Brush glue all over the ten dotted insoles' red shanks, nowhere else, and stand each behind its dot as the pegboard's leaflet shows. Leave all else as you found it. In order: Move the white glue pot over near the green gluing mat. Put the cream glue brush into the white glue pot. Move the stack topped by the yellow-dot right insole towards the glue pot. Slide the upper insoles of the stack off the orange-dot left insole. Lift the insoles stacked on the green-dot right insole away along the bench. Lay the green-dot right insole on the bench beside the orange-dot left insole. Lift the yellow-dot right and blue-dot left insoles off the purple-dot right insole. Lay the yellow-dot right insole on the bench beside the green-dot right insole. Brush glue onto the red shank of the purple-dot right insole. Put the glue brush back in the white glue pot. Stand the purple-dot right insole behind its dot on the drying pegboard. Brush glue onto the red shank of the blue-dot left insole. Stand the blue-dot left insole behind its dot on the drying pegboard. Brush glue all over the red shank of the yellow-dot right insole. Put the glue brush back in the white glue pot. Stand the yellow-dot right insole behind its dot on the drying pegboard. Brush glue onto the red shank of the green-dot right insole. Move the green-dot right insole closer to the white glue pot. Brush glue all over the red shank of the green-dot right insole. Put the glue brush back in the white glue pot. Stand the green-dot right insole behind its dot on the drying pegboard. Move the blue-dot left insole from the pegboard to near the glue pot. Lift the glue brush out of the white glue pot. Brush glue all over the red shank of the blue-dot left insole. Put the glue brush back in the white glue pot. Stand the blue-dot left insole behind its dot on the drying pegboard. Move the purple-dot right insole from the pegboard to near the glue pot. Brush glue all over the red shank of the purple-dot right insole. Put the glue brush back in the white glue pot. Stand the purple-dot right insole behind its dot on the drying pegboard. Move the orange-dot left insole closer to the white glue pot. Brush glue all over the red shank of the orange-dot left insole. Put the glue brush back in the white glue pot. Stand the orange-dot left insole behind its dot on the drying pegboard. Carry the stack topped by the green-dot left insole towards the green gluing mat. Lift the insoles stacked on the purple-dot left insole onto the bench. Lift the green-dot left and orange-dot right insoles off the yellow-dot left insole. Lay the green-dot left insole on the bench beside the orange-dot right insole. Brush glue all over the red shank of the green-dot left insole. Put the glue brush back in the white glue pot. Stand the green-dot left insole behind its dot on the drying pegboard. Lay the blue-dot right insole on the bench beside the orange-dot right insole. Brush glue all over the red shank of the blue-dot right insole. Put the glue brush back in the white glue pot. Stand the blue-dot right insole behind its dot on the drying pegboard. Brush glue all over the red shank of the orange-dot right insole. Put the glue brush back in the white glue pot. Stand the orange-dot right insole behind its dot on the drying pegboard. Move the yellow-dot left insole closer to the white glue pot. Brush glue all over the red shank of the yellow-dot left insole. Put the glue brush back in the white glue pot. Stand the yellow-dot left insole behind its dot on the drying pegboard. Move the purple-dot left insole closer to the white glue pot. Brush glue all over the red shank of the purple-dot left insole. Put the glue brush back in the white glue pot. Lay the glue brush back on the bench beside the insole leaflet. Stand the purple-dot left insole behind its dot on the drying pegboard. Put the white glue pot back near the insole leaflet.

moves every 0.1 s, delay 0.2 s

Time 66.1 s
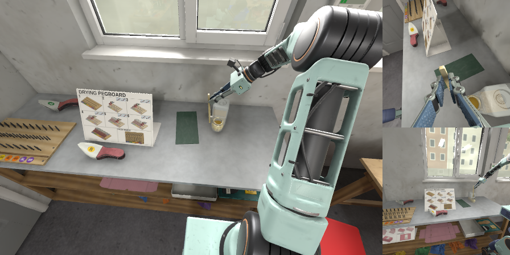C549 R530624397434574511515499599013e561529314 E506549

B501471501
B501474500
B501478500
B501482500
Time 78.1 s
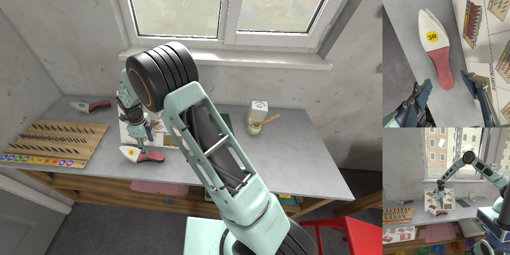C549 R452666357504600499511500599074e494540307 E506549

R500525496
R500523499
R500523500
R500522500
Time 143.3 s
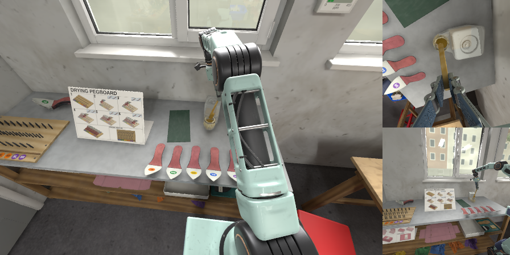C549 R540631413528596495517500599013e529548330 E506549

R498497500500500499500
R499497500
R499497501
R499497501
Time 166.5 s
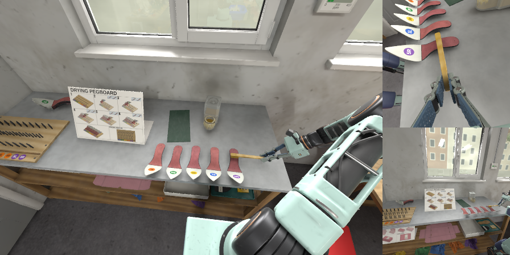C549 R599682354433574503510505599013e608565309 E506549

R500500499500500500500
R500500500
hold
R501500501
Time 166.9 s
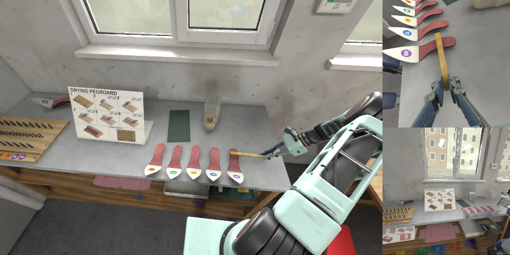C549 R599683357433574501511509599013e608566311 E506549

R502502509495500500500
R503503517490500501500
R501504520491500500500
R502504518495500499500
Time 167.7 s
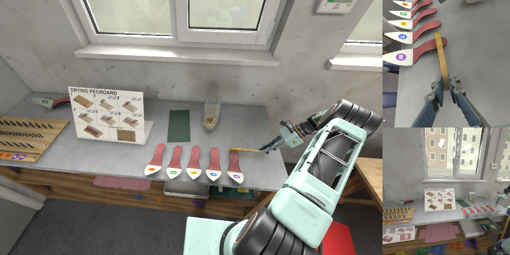C549 R601685367433574491510521597013e604578319 E506549

R500496499508500499500
R498490483513501499500
R497489466515501498500e516448464
R494492457514500498500
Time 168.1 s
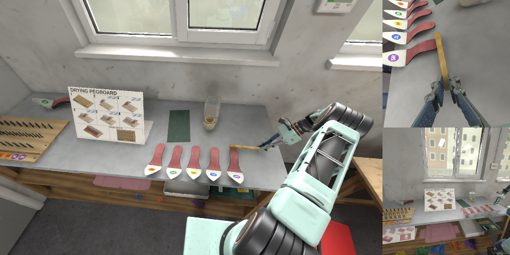C549 R601686371434575493510517598013e604579319 E506549

R494498459514499498500
R495503468514499499500
R496506475513499499500
R497505480511500498500
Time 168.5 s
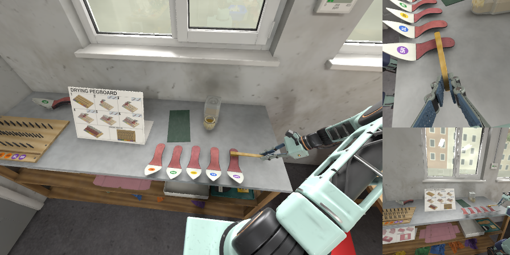C549 R599682355437576513511492599013e611559303 E506549

R498504483510500498500
R498504483508500498500
R498505484
R499505485
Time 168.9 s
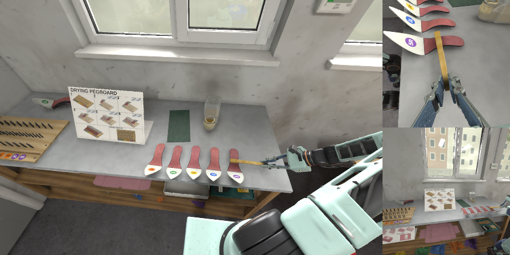C549 R598684346438574525511476596013e617556290 E506549

R499504487495500500500
R499501490491500501500
R500495503489500501500
R501491517488499501500
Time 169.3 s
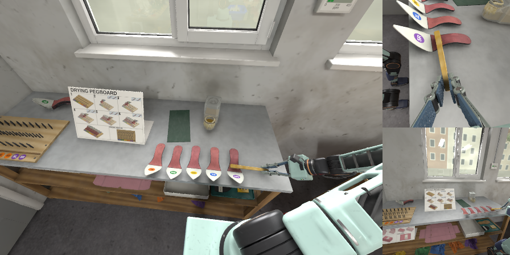C549 R597686339439574528511473596013e618555286 E506549

R503490529487499502500
R505492537486500502500
R505497536486500501500
R504501532486500501500
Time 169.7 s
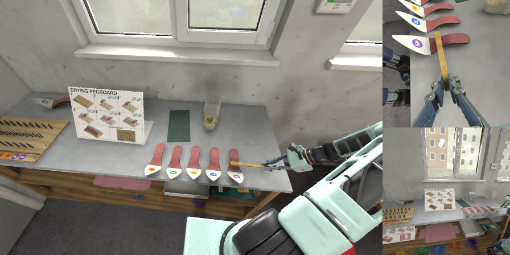C549 R598683344438577514510490599013e612555298 E506549

R504503527487501501500
R503504523488501500500
R502504519491500500500
R502504518495500500500
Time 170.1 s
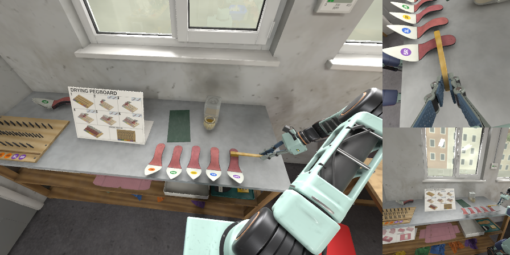C549 R599683357436577499510510599013e605566313 E506549

R503504517
R502504516500500499500
R502504515502500499500
R502503513505500499500
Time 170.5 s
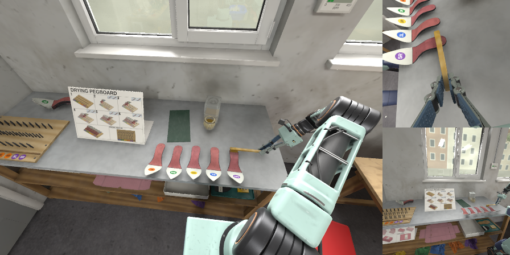C549 R601684367436576489510522597013e602576320 E506549

R500497499509500499500
R498490483512501499500
R496488466514501498500
R494492456514500498500
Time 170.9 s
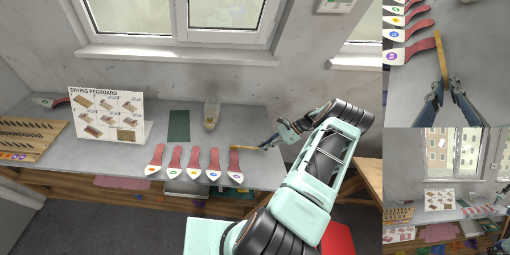C549 R601685370437578494510515598013e602576319 E506549

R494498459514499498500
R495504467514499499500e519482460
R496506475513499499500e519492464
R497505480512500499500
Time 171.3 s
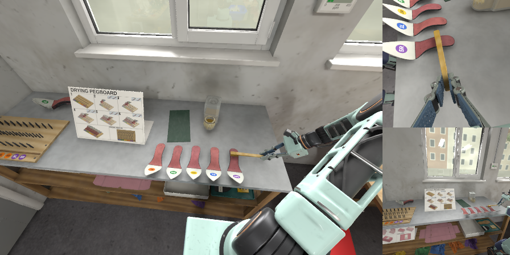C549 R599682355440579513511492599013e608556304 E506549

R497504483510500498500
R498504483508500498500
R498505484
R498505485500500500500
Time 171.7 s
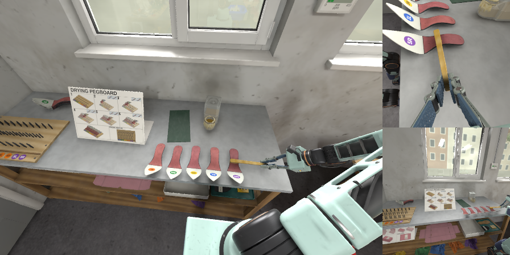C549 R598684345442577527510474596013e616553289 E506549

R499504487495500500500
R500501490491500501500
R500495503489500501500
R501490517488500501500
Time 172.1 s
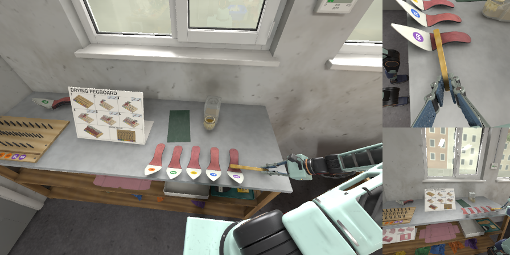C549 R597686338443577528511473596013e617553285 E506549

R503490529486499501500
R505492537486500502500
R505497537486500502500
R504501532486500501500
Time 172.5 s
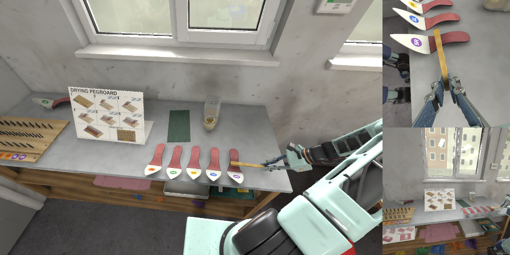C549 R598683344441580514511491599013e610552298 E506549

R503504526487500500500
R503504523488500500500
R503504520492500500500
R502504518496500500500
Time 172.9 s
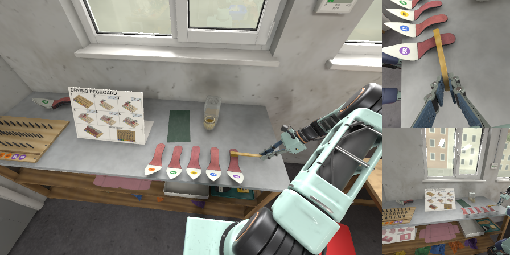C549 R599683358440580496510513599013e603563314 E506549

R502504516
R503504516500501499500
R502503515501501499500
R501502512504500499500
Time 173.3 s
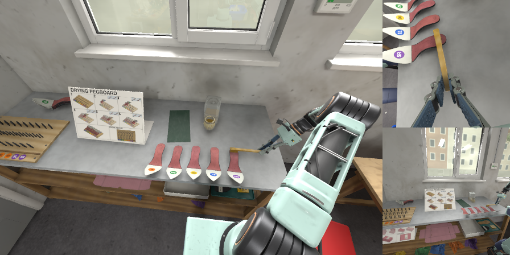C549 R600684367440579488510521597013e600574321 E506549

R500497499509500499500
R499490483513500499500
R496488466515500498500
R494492456514500498500
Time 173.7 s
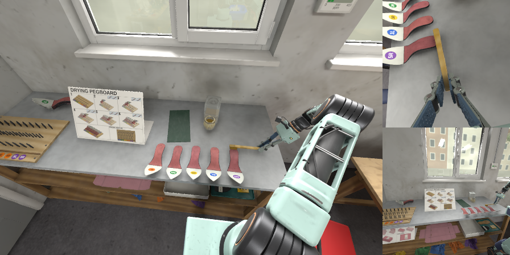C549 R601685370441581493510515598013e601573320 E506549

R494498459514500499500
R495503469513499499500
R497504484508499499500
hold
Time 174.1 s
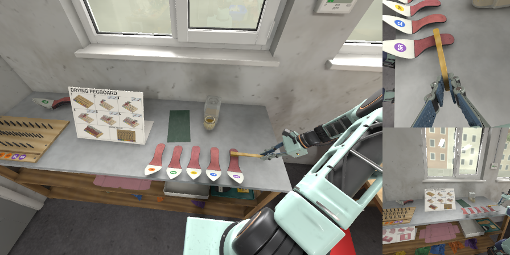C549 R599682355444582513511492599013e607554304 E506549

hold
hold
R499502491504500499500
R497504484509500498500
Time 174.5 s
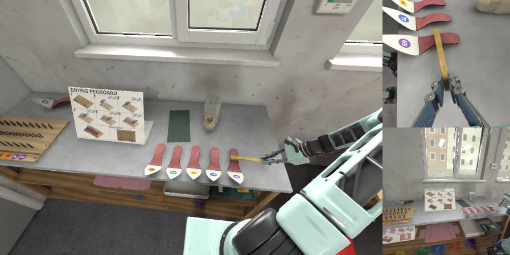C549 R598683350444581518510485598013e609552299 E506549

R497504481511501498500
R498504482509500499500
R498505484505500499500
R499505485500500500500
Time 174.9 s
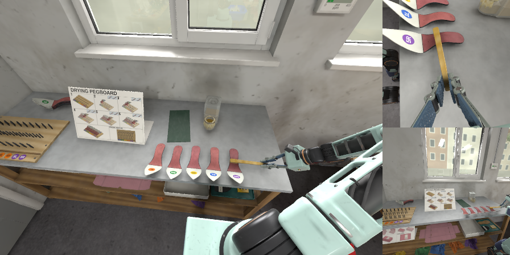C549 R598684346446580525510476597013e613550291 E506549

R499503487495500500500
R499501491491500501500
R500496503489500501500
R502491516488500501500
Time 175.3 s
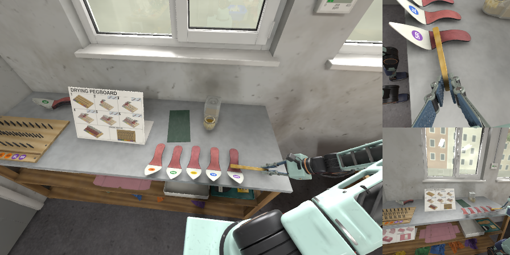C549 R597686338447580529511473596013e615550286 E506549

R503490529486499501500
R504492537486500502500
R504497537486500502500
R505500532486500501500
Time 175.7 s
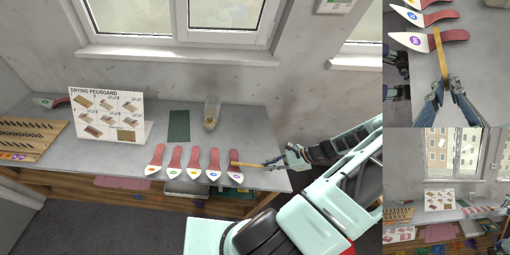C549 R598683344445583514510491599013e607549300 E506549

R504503527487500501500
R503504523488500500500
R502505519492500500500
R502504518496501499500
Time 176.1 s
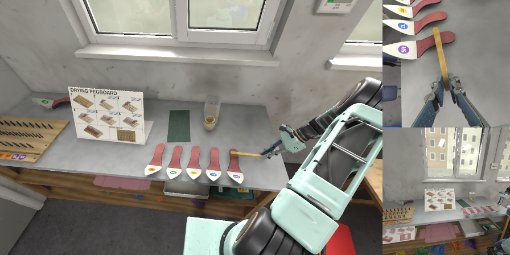C549 R600682359443582495510513599013e600561315 E506549

R503504516498501499500
R502503516
R501504515502500500500
R501502512505500499500
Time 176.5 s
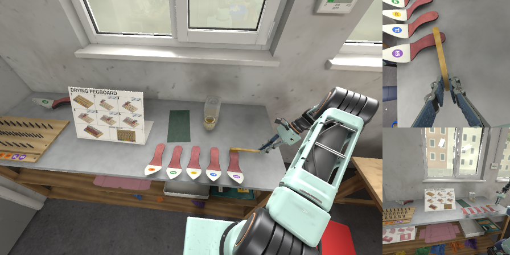C549 R601684367444582488510522597013e598571322 E506549

R501496499509500499500
R499490483512500499500
R496489466514500498500e513451464
R493492456515500498500e515453457
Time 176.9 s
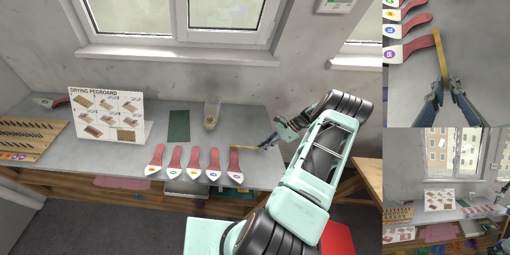C549 R601685371445583491510517598013e598570321 E506549

R494498459515500498500e516467458
R495504467514499499500
R496506476512499499500
R497505480511500498500
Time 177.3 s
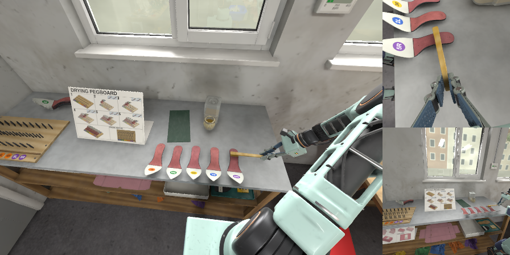C549 R599682355448584513511492599013e605551304 E506549

R497504482510500498500
R497504483508500499500
R498505484504500499500
R499505485
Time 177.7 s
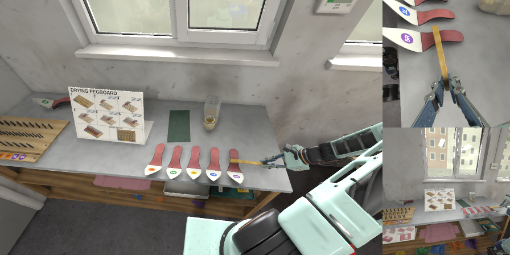C549 R598684346450582526510476597013e612548290 E506549

R499504487495500500500
R499501491491500501500
R500495504489500501500
R501490517488500502500
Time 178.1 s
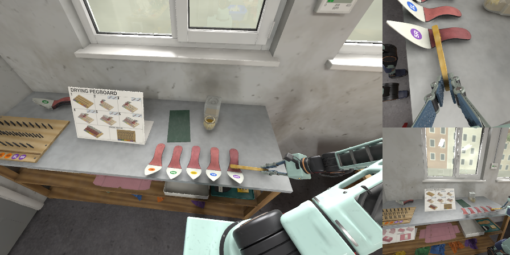C549 R597686338451582529510473596013e614548286 E506549

R503490529487500502500
R505492537486500501500
R505497537485500501500
R504501533486500501500
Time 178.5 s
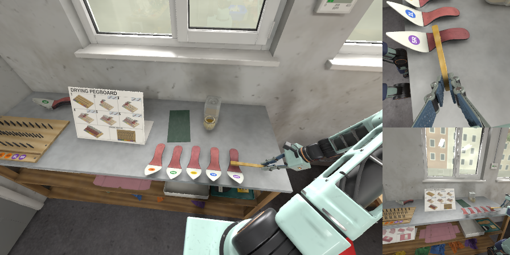C549 R598683344449585514511490599013e606547299 E506549

R504504527487500501500
R504504523488500500500
R502504520492500500500
R502504517495500500500
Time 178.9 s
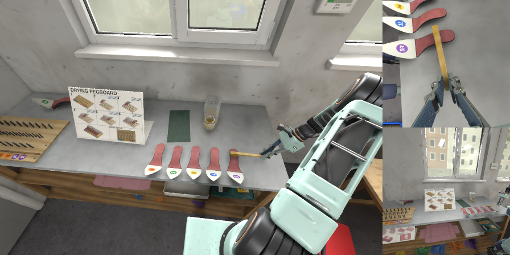C549 R599682359447585494510513599013e598558316 E506549

R502504516
R502504516500500499500
R502503515502500499500
R502502512504500499500
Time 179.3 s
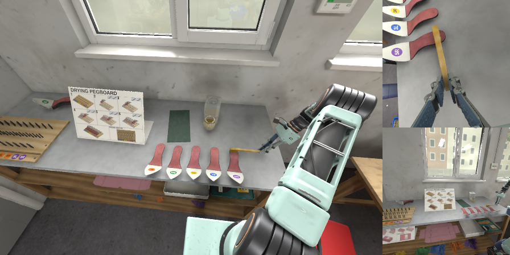C549 R600684367448584486510522597013e596569323 E506549

R500497499509501499500
R498490483513501499500
R496488466515500498500
R494492456514499498500
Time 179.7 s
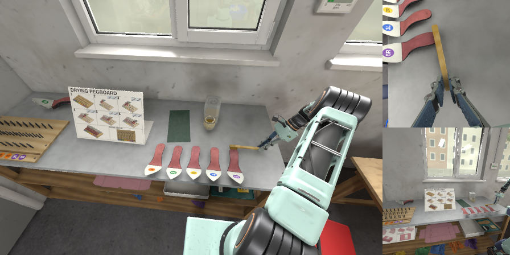C549 R601685370449585492510516598013e596568322 E506549

R494499459514500498500
R494504467514500499500
R495505474513499499500
R497505480511499499500
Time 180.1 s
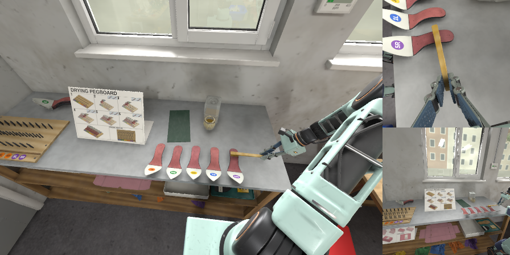C549 R599681357452587509511495599013e602549306 E506549

R497505482509500499500
R498505483508500499500
R498504484505500499500
R498504485501500499500
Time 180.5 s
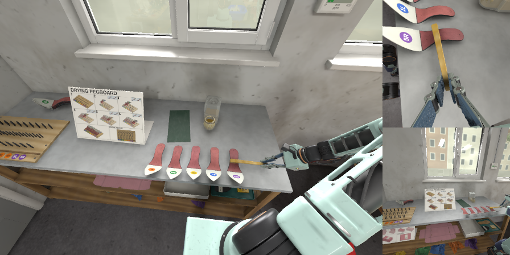C549 R597684345453584527510475596013e610546292 E506549

R499504487495500500500
R500501491491500501500
R500496503489500501500
R501491517488500501500
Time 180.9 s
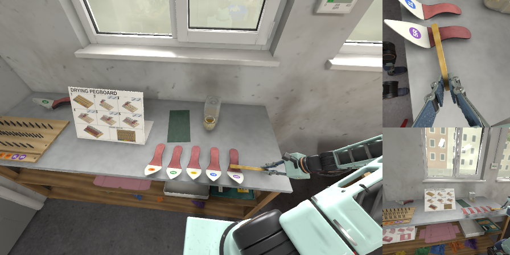C549 R597685338455584529510473596013e612546287 E506549

R503490530486500501500
R505491538485500501500
R505496537486500502500
R504501530487500501500
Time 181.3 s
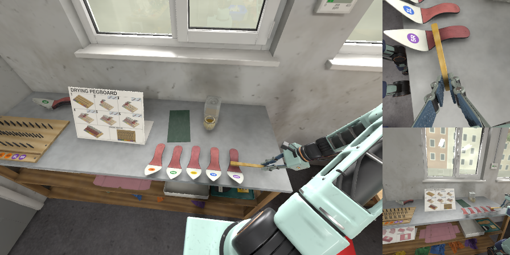C549 R598682344453587513511490599013e603545301 E506549

R502502517492500500500
hold
hold
hold
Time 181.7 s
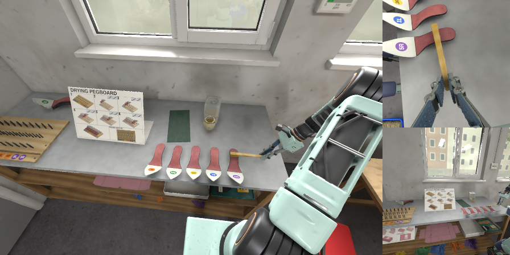C549 R599682357452588496510510599013e596554315 E506549

hold
hold
R502502510495500501500
R503503519490500501500
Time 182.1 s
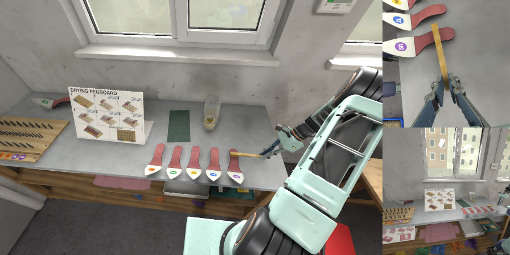C549 R599682357452588497510509599013e596553315 E506549

R502505521491500500500
R502505518495500499500
R503504516
R503504516
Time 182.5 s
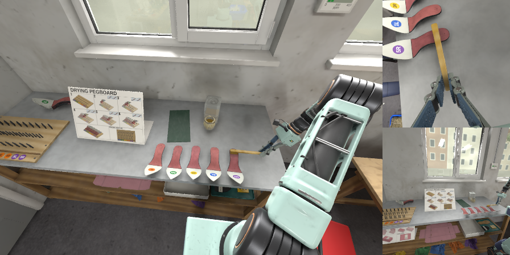C549 R600683363451586488510520598013e594562321 E506549

R502503515502500499500
R502502512504500499500
R500496499508501499500
R498490483512501499500
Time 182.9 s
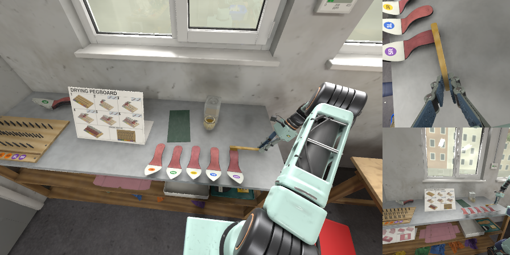C549 R601685370452587487510520597013e593568325 E506549

R495488466515500498500e512450463
R494492455515500498500
R494498459514500499500
R494504466514499499500
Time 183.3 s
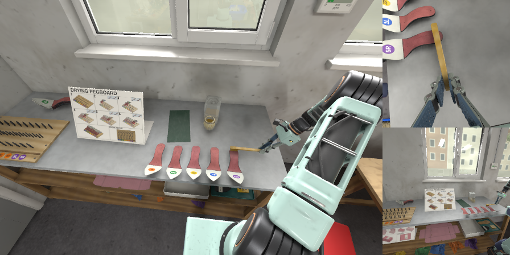C549 R600682364455589502511504599013e596554315 E506549

R496506475513499499500
R497505480511500498500
R497505482509500498500
R497505483508500499500
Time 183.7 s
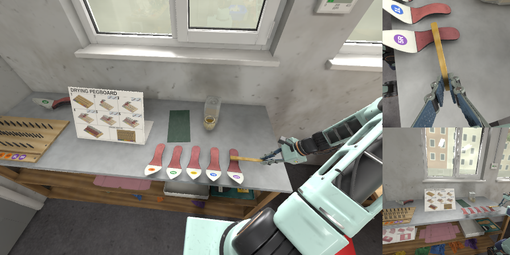C549 R598682349457588521511482598013e604544298 E506549

R498505484505500499500
R499505485501500500500
R499504487495500501500
R499502490490500501500
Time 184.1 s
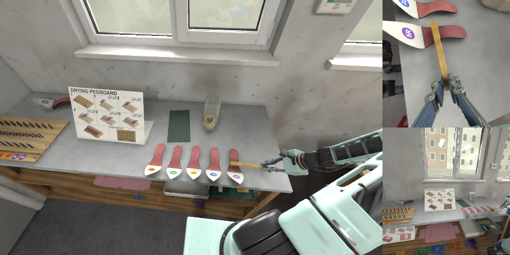C549 R597685341459586531510470595013e611544286 E506549

R500495503489500501500
R501490517488500501500
R504489530487500501500
R505492538486500501500
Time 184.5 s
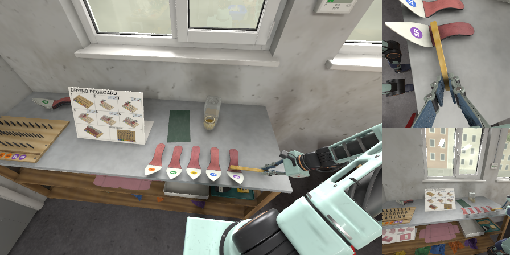C549 R597685338458588522511481597013e607543292 E506549

R505497538485500501500
R504501533486500501500
R503503527487500501500
R503504523488500501500
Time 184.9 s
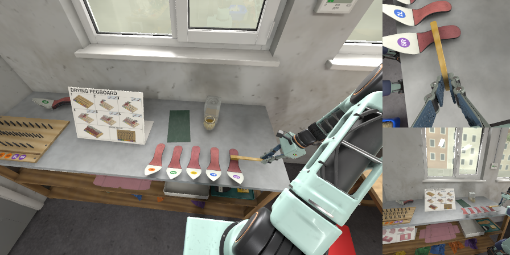C549 R599681353456590503511502599013e596547311 E506549

R503504520492500500500
R503504518496500499500
R502504516498500499500
R502504516
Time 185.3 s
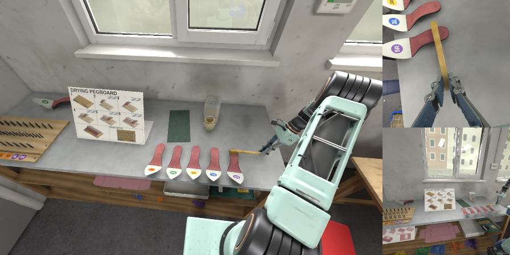C549 R600683362455588488510519598013e591560322 E506549

R502504516502500499500
R502502512505500499500
R500496499509500499500
R498490483513500499500
